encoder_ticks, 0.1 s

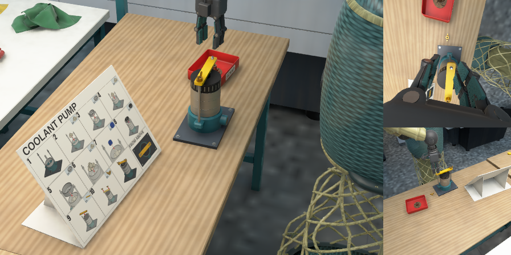R joints 139 40 46 129 -65 -63 -9, 557 -144 268, 0 0 -100, -98 22 0, 43. Torso joints 656. Camera 122 1357 1131, 25 -75 -61, -95 -31 0
3631,2503,2566,3510,1310,1329,1943,43,656

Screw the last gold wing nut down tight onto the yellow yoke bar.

3631,2555,2532,3514,1276,1311,1868,43,655
